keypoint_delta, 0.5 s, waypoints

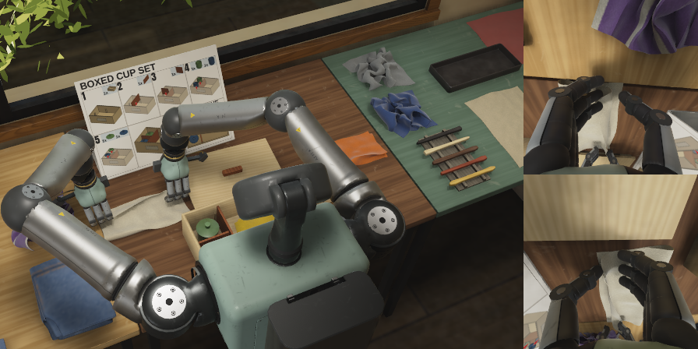R -172 1523 1147, -7 100 -7, 43 -3 -90, 22, tips 0 -21 145, 23 19 147, 0 19 146, -23 19 147. L -367 1522 1061, 8 100 3, -43 1 90, 22, tips 0 21 145, 23 -19 146, 0 -19 147, -23 -19 146. Base. Camera 1554, 4 78 62, 100 -5 0

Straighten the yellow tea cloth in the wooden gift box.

R527418506503499506498500504t500500500i500500500m500500500r500499501 L523419497503500504495500491t500500500i500499499m500499500r500500499 B500500500
